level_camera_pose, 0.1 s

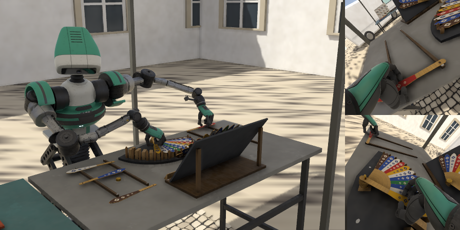R -93 710 1867, -2 98 21, 98 -2 18, 8, tips 18 29 107, 18 62 109, 7 43 69, -9 41 61, -21 40 55. L 181 751 2288, -9 99 -9, -63 1 77, 10, tips 17 -28 107, 18 -62 108, 6 -44 74, -10 -41 66, -22 -39 60. Base. Camera 757, 0 28 96, 100 1 0
R477678717498598521598498518008t500500500i500500500m500500500r500500500l500500500 L545688822491599491437501577010t500500500i500500500m500500500r500500500l500500500 B500500500

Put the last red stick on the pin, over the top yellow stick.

R477677717498598521598498518004t500502499i501496498m500500501 L545688822491599491437501577008t500498499i500501500m500500497r500500497l501500497
